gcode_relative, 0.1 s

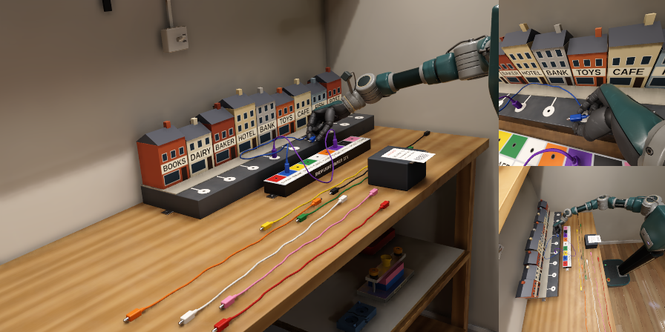R 728 -232 63, 6 71 -70, 100 -8 0, 10, tips 14 25 125, 16 57 126, 6 43 75, -10 40 66, -21 39 60. Base. Camera -220 1154 550, 62 -71 -32, -77 -64 -8

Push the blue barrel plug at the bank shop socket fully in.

G91 G1 X0.0 Y0.0 Z0.0 A0.0 B0.0 C0.0 S0.0
M100 (thumb) 1.1 10.1 -3.0
M100 (index) 1.5 -9.8 -3.9
M100 (middle) 0.0 0.0 -3.1
M100 (ring) 0.0 0.0 -3.1
M100 (little) 0.0 0.0 -1.0
